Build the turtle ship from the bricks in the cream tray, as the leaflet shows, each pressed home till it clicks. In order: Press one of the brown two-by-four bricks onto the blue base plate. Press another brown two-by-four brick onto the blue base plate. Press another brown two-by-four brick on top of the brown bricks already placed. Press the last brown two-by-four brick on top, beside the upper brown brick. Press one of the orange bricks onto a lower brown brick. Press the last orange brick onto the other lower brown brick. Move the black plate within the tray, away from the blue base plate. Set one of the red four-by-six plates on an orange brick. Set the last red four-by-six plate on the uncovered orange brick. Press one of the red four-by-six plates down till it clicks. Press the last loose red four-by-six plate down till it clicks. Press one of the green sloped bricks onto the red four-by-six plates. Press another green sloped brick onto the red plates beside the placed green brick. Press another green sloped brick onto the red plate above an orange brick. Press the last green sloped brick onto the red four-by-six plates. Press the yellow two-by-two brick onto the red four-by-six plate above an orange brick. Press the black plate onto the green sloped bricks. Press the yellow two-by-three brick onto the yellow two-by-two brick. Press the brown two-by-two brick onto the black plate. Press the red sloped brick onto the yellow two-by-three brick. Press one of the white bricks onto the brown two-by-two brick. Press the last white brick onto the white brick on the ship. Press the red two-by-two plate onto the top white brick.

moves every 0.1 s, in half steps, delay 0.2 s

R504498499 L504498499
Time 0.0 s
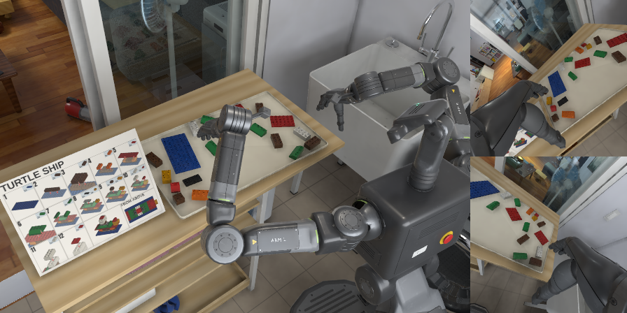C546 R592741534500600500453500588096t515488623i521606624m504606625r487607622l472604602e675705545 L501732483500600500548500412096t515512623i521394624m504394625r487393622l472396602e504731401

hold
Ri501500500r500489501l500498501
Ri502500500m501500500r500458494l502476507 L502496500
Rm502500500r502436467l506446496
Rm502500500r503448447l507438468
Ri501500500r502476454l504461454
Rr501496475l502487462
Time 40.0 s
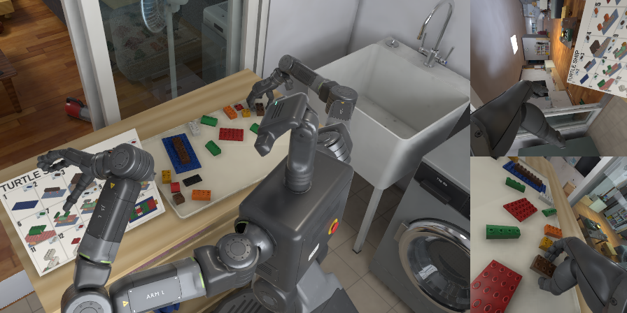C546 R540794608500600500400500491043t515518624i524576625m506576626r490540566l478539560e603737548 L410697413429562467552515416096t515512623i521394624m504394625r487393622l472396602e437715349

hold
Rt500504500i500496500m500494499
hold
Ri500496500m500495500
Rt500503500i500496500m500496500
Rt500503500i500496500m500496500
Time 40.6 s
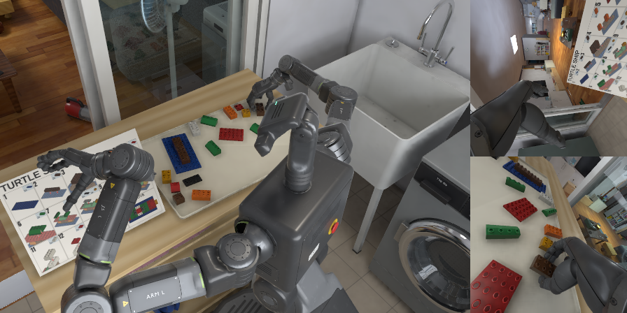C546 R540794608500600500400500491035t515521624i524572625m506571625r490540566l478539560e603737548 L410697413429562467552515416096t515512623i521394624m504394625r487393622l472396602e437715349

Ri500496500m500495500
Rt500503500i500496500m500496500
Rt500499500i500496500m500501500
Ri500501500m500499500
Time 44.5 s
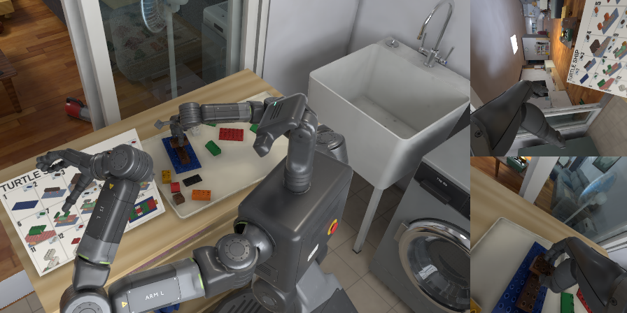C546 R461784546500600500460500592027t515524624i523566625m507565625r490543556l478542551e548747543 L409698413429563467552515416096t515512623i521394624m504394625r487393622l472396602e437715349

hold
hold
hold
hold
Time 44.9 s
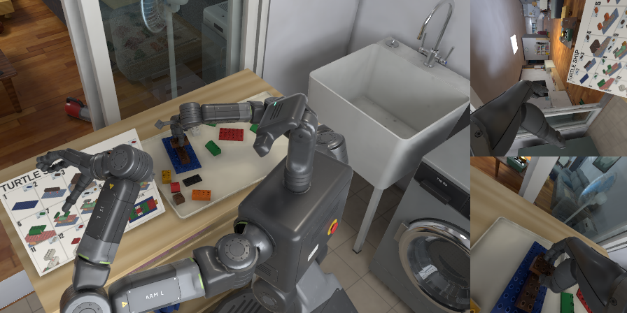C546 R462785546500600500460500592027t515524624i523566625m507565625r490543556l478542551e548747543 L409698413429563467552515416096t515512623i521394624m504394625r487393622l472396602e437715349

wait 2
R500504502e498494502
R499510504502498498500
R501512504
R502510502
R504508499
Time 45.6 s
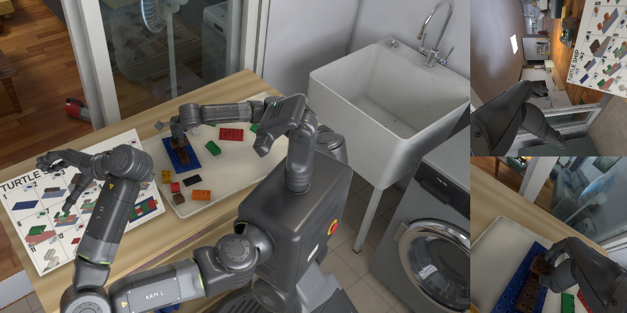C546 R461786547501600500460500591027t515524624i523566625m507565625r490543556l478542551e548746544 L409698413429563467552515416096t515512623i521394624m504394625r487393622l472396602e437715349

hold
hold
hold
hold
R502504502t503526492i499488496m498486494l500500501
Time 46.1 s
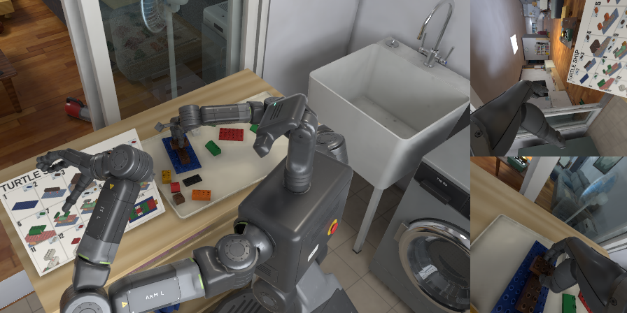C546 R461787547501600501460500591027t515524624i523566625m507565625r490543556l478542551e548747544 L409698413429563467552515416096t515512623i521394624m504394625r487393622l472396602e437715349

R504510501t504536486i498484494m498481491
R504514501t504537486i498483494
R506520501498500498500t505538485
R506522501l501500500
R506522501
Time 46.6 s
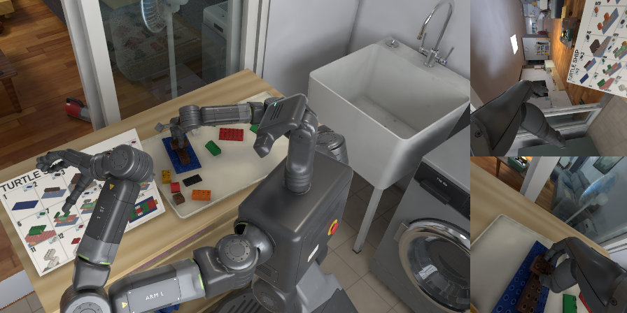C546 R461788547500600501459500591026t515524624i523565625m505564625r490543556l478542551e548747543 L409698413429563467552515416096t515512623i521394624m504394625r487393622l472396602e437715349

R506522501
hold
hold
hold
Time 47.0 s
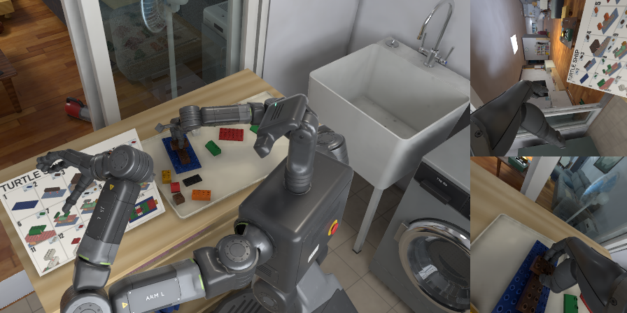C546 R461788547500600500459500591025t515525624i523565625m505565625r490543556l478542551e548748543 L410698412429563467552515416096t515512623i521394624m504394625r487393622l472396602e437715349

Rt504535487m501483493
R506514501t503530490i498486496m501486495
R504510501500500498500t503527491i498488496m500487495
R504506499t502524493i499489497m499488496
R504504499502500500500t502523494i499490497m499489496
R504502501t502521494
Ri499491497m500490496
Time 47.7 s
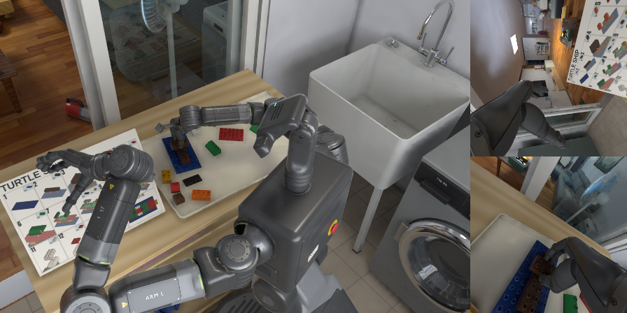C546 R461788547501600500459500591026t515524624i524566625m506565625r490543556l478542551e549748543 L409698413429563467552515416096t515512623i521394624m504394625r487393622l472396602e436715349

R504502499t501520495i499491498
Rt501519495
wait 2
R502498500t500510498i499496499m500495498
Rt500500501i500500499m500499500
R504496499t500499500i500501500m500501500
R504494499t500499500i500502500m500502500
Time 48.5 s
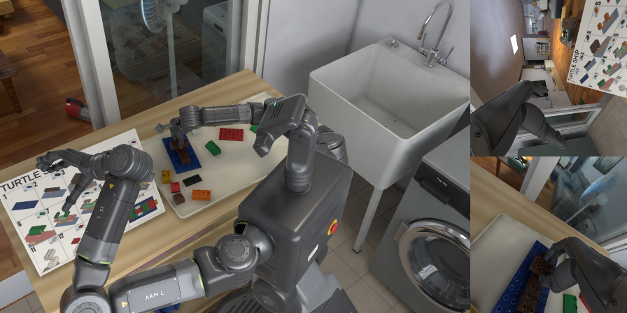C546 R461788547501600501459499591028t515523624i524566625m506565625r490543556l478542551e548747543 L409698413429563467552515416096t515512623i521394624m504394625r487393622l472396602e437715349

R504486499t500499499i500502500m500502499
R504476501t500498500i500503500m500503500
R515462501500494500500t500493500i500509500m500510500r500500503l500498502
R531456502500488500500t500488500i500514500m500515500r500499504l501498503
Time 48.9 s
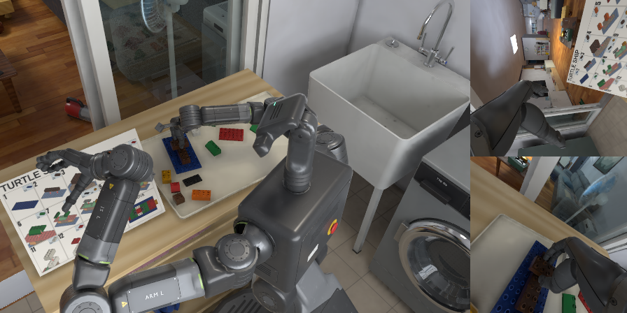C546 R462786547501600501459500591032t515521624i524569625m506568625r490543556l478542551e548747544 L409698413429563467552515416096t515512623i521394624m504394625r487393622l472396602e437715349

R558458505500476500500t500484500i500517500m500518500r500498507l501498505
R587468507498464500500t500487500i500514500m500514500l500500504
R612478511498454500500i500509500m500509500r500501503l500500503
R629484512498448500500t500497500r500500502
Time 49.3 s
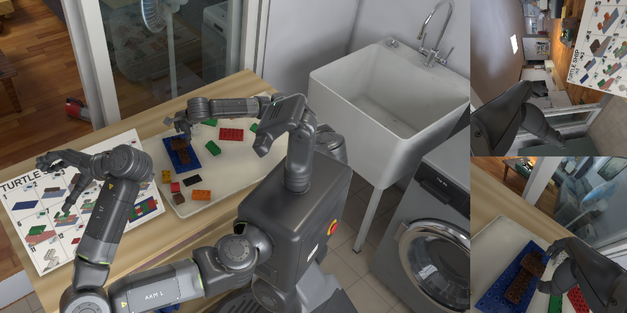C546 R474778548501600501443500582069t515505625i524588625m506588625r490541563l478540556e560744548 L409698413429563467552515416096t515512623i521394624m504394625r487393622l472396602e437715349

R639488512500442500500r500500502l500500502e685458507
R645494512500438500500r500499503e693442487
R647498512498436500500r500500501
R647500512498436500500r500499501l501500501
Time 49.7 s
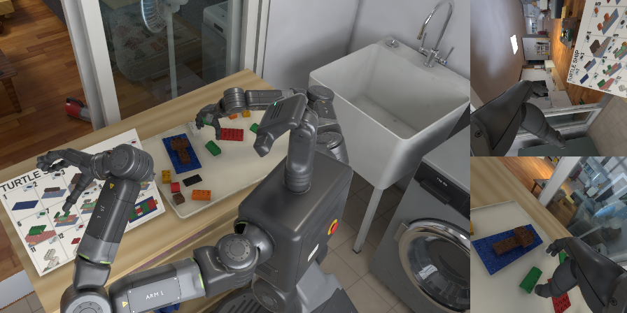C546 R496776551500600501420500559073t515503624i524590625m506591625r490541565l478540558e594737551 L409697413429563467552515416096t515512623i521394624m504394625r487393622l472396602e437715349

R643502511498438500500
R639502512498442500500
R633504513498444498500
R629506514498444498500
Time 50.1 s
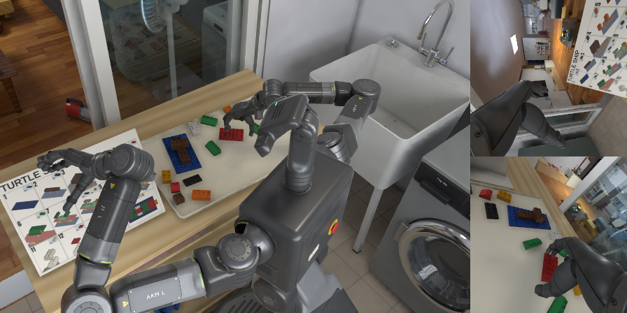C546 R527777553500600501402500518073t515503624i524590625m506591625r490540566l479540559e625722539 L410697413429562467552515416096t515512623i521394624m504394625r487393622l472396602e437715349

R629508514498444500500e567460434
R633510515498442502500
R637514514498440500500
R643518515500438500500e533498459
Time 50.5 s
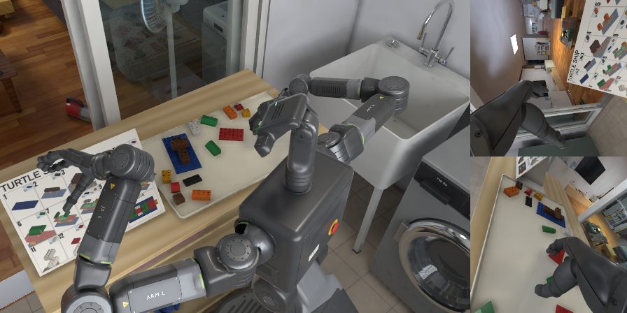C546 R549778556500600501401500486073t515503624i524590625m506591625r490540566l479540559e638713527 L410697413429562467552515416096t515512623i521394624m504394625r487393622l472396602e437715349

R639520514500440498500e523504471
R633522513498442498500e515504481
R614524510498450498500e507504493
R589524509498460498500
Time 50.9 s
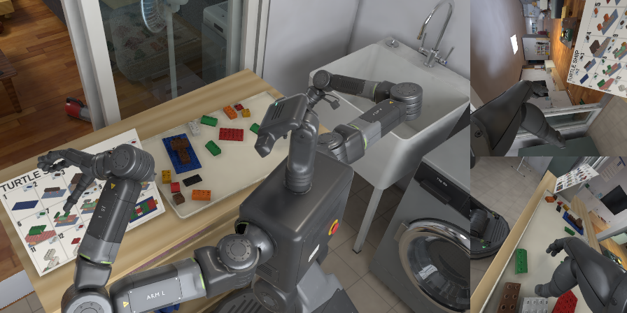C546 R575782558499600501414500449073t515503624i524590625m506591625r490540566l479540559e644712520 L410697413429562467552515416096t515512623i521394624m504394625r487393622l472396602e437715349

R560522507500472498500
R533518504499484496500
R515512501
hold
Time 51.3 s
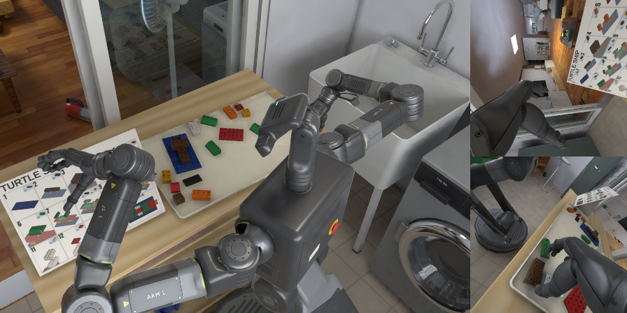C546 R589786560499600500426499432073t515503624i524590625m506591625r490540566l479540559e644713520 L410697413429562467552515416096t515512623i521394624m504394625r487393622l472396602e437715349

R498502500
hold
R498498500500500500500
R498498500
R500504500
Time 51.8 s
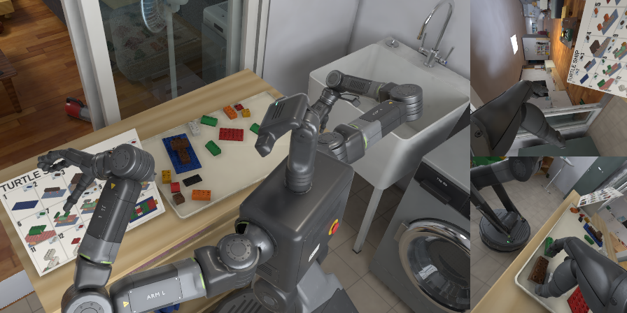C546 R590787560500600500427500432073t515503624i524590625m506591625r490540566l479540559e644713520 L410697413429562467552515416096t515512623i521394624m504394625r487393622l472396602e437715349

R500514498
R500524498
R500530500
R500524500
R498516500
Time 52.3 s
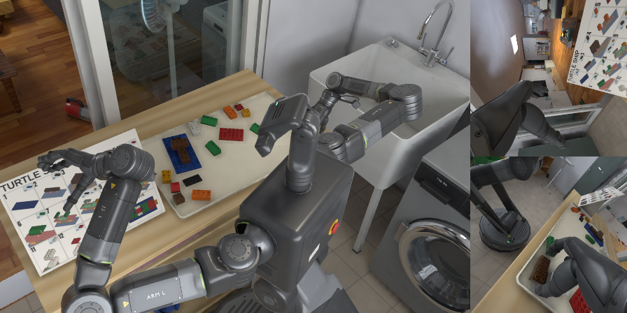C546 R590790560500600500427500432073t515503624i524590625m506591625r490540566l479540559e643713521 L410697413429562467552515416096t515512623i521394624m504394625r487393622l472396602e437715349

hold
hold
hold
hold
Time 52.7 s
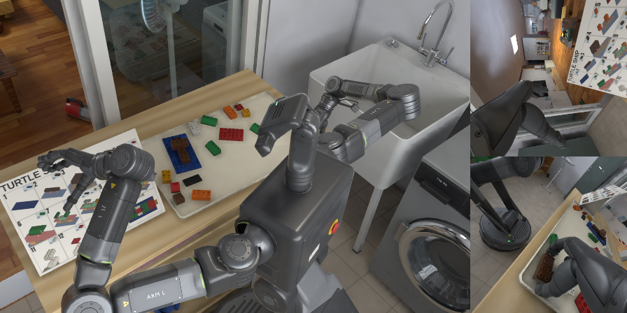C546 R590794560500600500427500432073t515503624i524590625m506591625r490540566l479540559e643714522 L410697413429562467552515416096t515512623i521394624m504394625r487393622l472396602e437715349

hold
R496498499
R494498499
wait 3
Rt500504500i500496500m500496500
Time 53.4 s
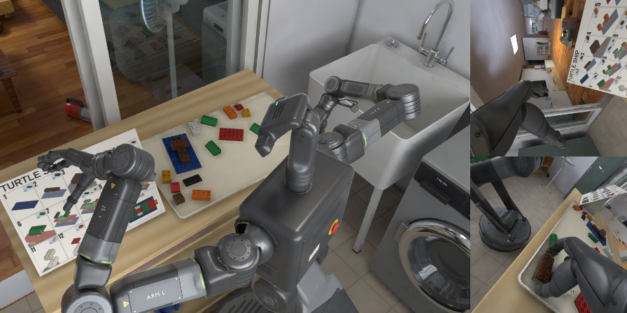C546 R589793560500600500427500432073t515503624i524590625m506591625r490540566l479540559e643714522 L410697413429562467552515416096t515512623i521394624m504394625r487393622l472396602e437715349

Rt500505500i500495500m500495500
Ri500495500m500495500
Rt500504500i500495500m500495500
Rt500504500i500495500m500495500
Rt500499500i500495500m500495500
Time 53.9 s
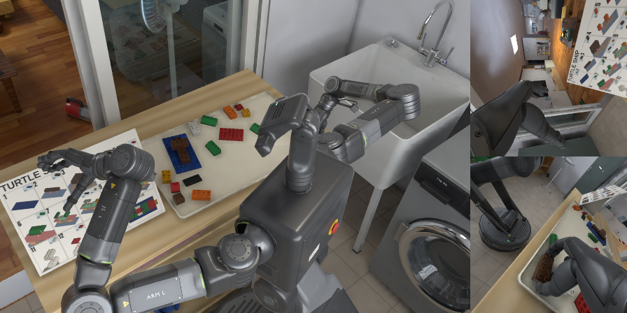C546 R589793560500600500427500432063t515507624i524585625m506585625r490540566l479540559e643714522 L410697413429562467552515416096t515512623i521394624m504394625r487393622l472396602e437715349

Rt500503500i500499500m500499500
Rt500511500i499497500m500497499r500501498l500500499
Rt501519499i499495500m500495499r500500497l500500497
Rt501519498i499493499m500493498l501500497
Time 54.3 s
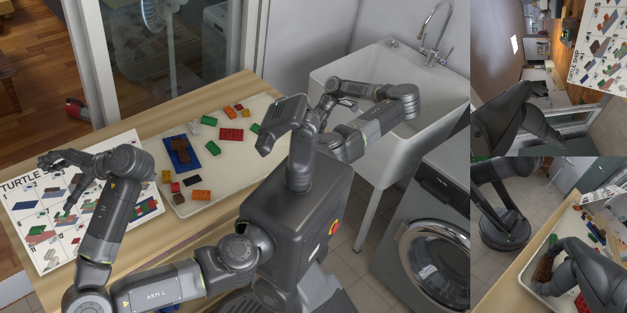C546 R589793560500600500427500432061t515507624i524583625m506583625r490540566l479540559e643714522 L410697413429562467552515416096t515512623i521394624m504394625r487393622l472396602e437715349

R498496498t501518498i499490499m500491498r500500497
R498486498m500490498r500500497l501501498
R494472499l500500498
R484458499r500500497l500500498
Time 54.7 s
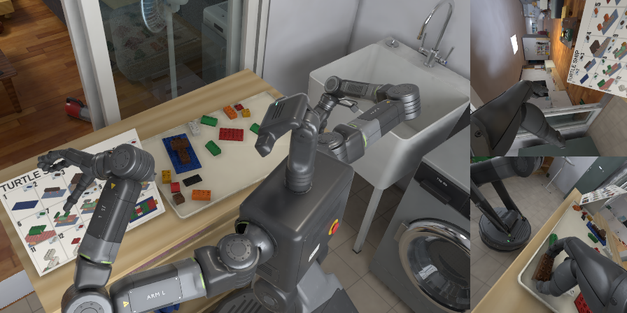C546 R589793560500600500427500432059t515510624i523583625m507583625r490540562l479540556e643714522 L410697413429562467552515416096t515512623i521394624m504394625r487393622l472396602e437715349

R466448494500502500500l500500498
R443446491500504500500
R420448487500506500500r500501497l500501498
R397454483500508500500
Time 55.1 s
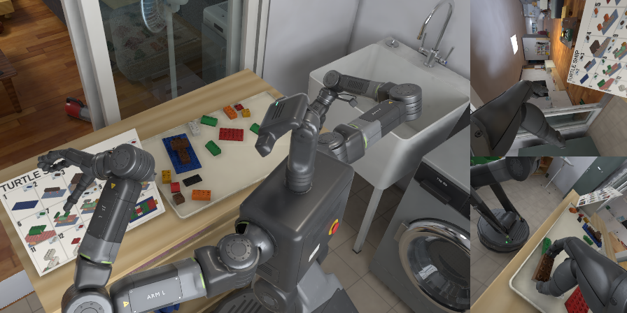C546 R584784559500600500426500433059t515509624i523583625m507583625r490540559l479540553e643713521 L410697413429562467552515416096t515512623i521394624m504394625r487393622l472396602e437715349

R378460481500510500500
R366468479500512500500m499491499r500501499l500501499
R359476479498512500500
R355482477498512500500
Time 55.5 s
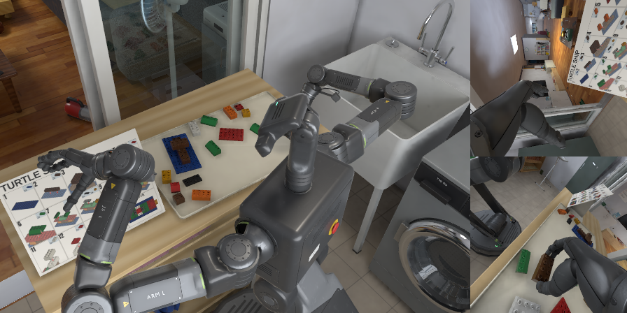C546 R562776555500600500422501437059t515509624i523583625m506583625r490541557l478541552e638715527 L410697413429562467552515416096t515512623i521394624m504394625r487393622l472396602e437715349

R355488477500512500500i500491500r500501499
R355492477500512502500
R357494477500512502500
R357496477500512502500
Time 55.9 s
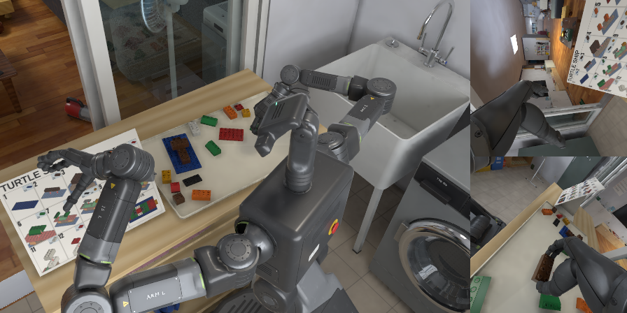C546 R535774551501600500417500444059t515510624i524583626m506583625r490542556l478542551e624722540 L410697413429562467552515416096t515512623i521394624m504394625r487393622l472396602e437715349

R357498477500512500500
R355502477500512500500e381526546
R355504477500512502500e377520536
R359508479502512502500
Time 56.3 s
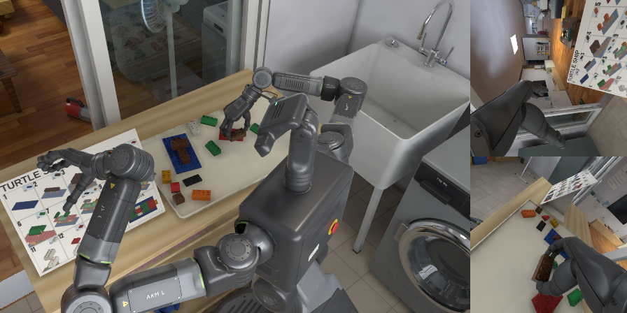C546 R507774546501600499413500450059t515510624i524583626m506583625r490542556l478542551e602729550 L410697413429562467552515416096t515512623i521394624m504394625r487393622l472396602e437715349

R361510476502512502500
R365514477502512500500
R378516479500512500500
R401518485500510502500
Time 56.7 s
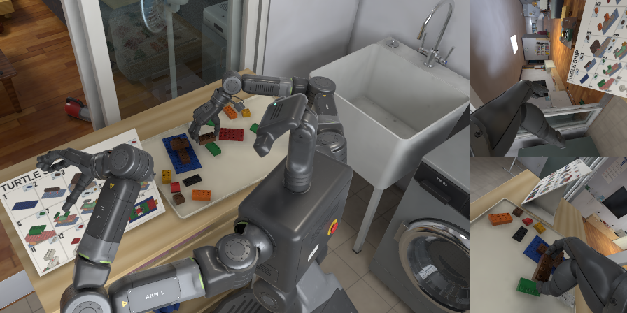C546 R480776541501600500410500457059t515510624i524583626m506583625r490542556l478542551e578733553 L409697413429562467552515416096t515512623i521394624m504394625r487393622l472396602e436715349

R431518491
R460514495502504502500
R483510497
hold
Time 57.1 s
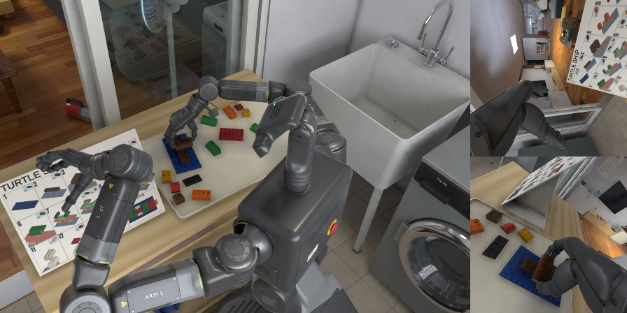C546 R465780538500600500408500461059t515510624i524583626m506583625r490542556l478542551e563735551 L409698413429563467552515416096t515512623i521394624m504394625r487393622l472396602e436715349

hold
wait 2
Rt499518498m500491499r499501500
R504498501
R506498501
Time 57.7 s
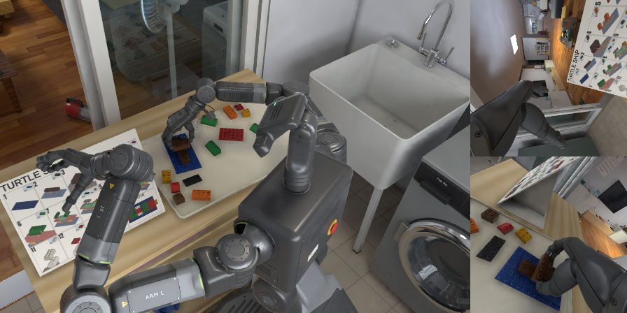C546 R464780538500600500408500462059t515510624i524583626m506583625r490542556l478542551e562735551 L409698413429563467552515416096t515512623i521394624m504394625r487393622l472396602e436715349

hold
R506498499t502517498
hold
hold
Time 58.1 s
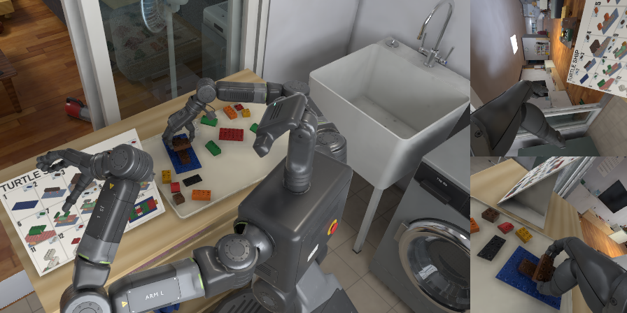C546 R465780539500600500408500462059t514510624i524583626m506583626r489543556l478542551e563735551 L409698413429563467552515416096t515512623i521394624m504394625r487393622l472396602e436715349

hold
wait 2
R504510499498502500500
R504522499496504501500
R506526499
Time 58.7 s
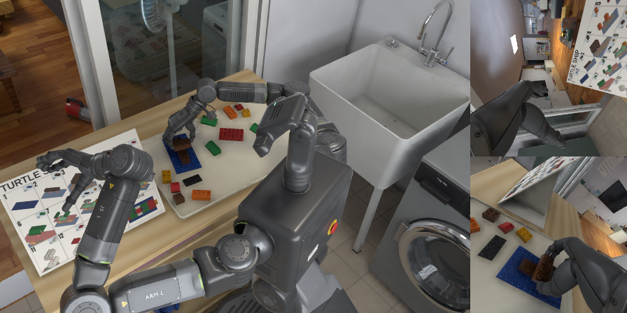C546 R465780538500600500408500462059t514509624i524583626m506583626r489543556l478542551e563736551 L409698413429563467552515416096t515512623i521394624m504394625r487393622l472396602e436715349

R502520500
R502512502
R500508502
R502504502e500496500
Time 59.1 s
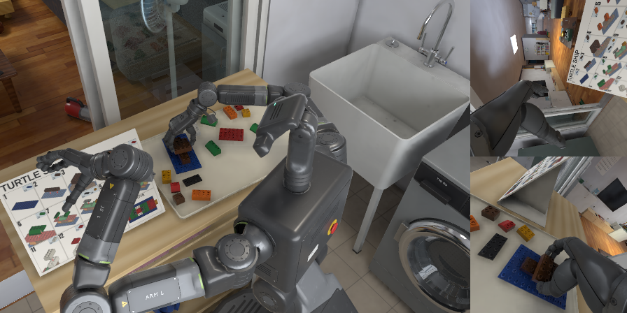C546 R465785538500600498407499463059t514509624i524583626m506583626r489543556l478542551e564738551 L409698413429563467552515416096t515512623i521394624m504394625r487393622l472396602e436715349

R502504502
hold
Rt502518499i499491499
R502502500
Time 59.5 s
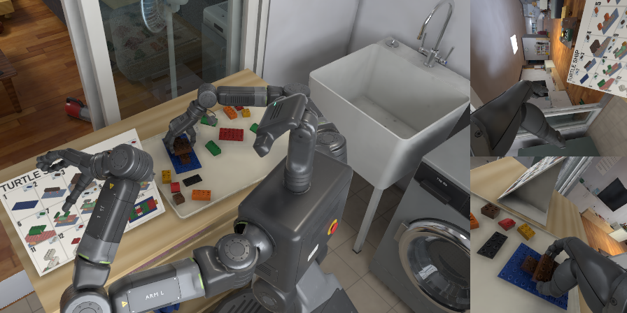C546 R465786539500600499407499463059t514509624i524583626m506583626r489543556l478542551e564738551 L409697413429563467552515416096t515512623i521394624m504394625r487393622l472396602e437715349

hold
hold
R502504500t503529496i499486499m500486497
R504510499t504539491i499481497m500481495
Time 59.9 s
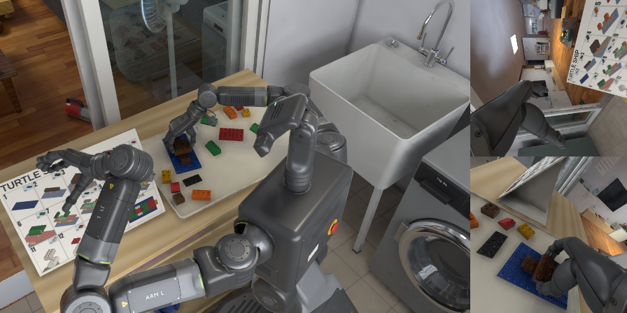C546 R465786539500600499407499463059t515509624i524583625m506583625r489543556l478542551e564738551 L409698413429563467552515416096t515512623i521394624m504394625r487393622l472396602e437715349

R504516499502500500500t504540491i498480497
R504520499502500498500t504541490i498479497m499480495
R504522499
R504522501
R504522501
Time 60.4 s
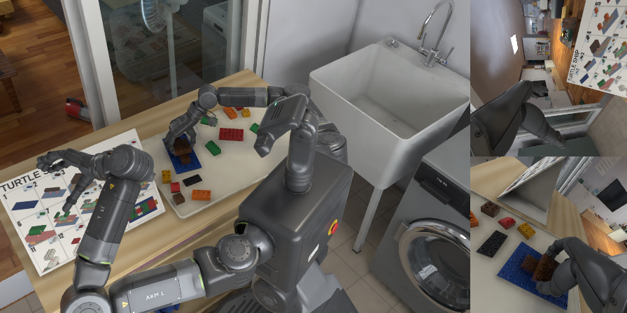C546 R465787539500600499407499463057t515510624i523582625m506582625r489543556l478542551e564738551 L410697413429563467552515416096t515512623i521394624m504394625r487393622l472396602e437715349

hold
R504522501
hold
hold
